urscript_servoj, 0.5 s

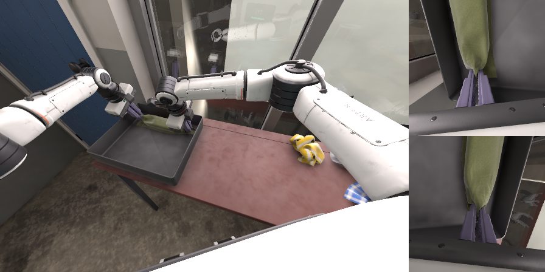R joints 90 8 -101 73 71 -83 10, 585 -57 835, 32 -19 -93, 79 -49 37, 6. L joints 82 16 -83 40 85 -65 -99, 716 157 836, 32 -19 -93, -79 48 -37, 6. Torso joints 310. Base. Head -14 49. Camera 146 -19 1277, 64 -16 -75, -25 -97 0
servoj([1.5625, 0.1432, -1.7564, 1.2780, 1.2373, -1.4420, 0.1743]) # right
rq_move(243) # right
servoj([1.4308, 0.2796, -1.4531, 0.6930, 1.4806, -1.1390, -1.7218]) # left
rq_move(242) # left
set_torso([0.310])
set_base([0.000, 0.000, 0.0000])
set_head([-0.2481, 0.8506])

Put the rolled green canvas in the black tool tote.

servoj([1.5494, 0.1407, -1.7718, 1.2704, 1.2243, -1.4198, 0.1801]) # right
rq_move(242) # right
servoj([1.4140, 0.2598, -1.4487, 0.6558, 1.4797, -1.1208, -1.7427]) # left
rq_move(241) # left
set_base([0.000, 0.000, 0.0002])
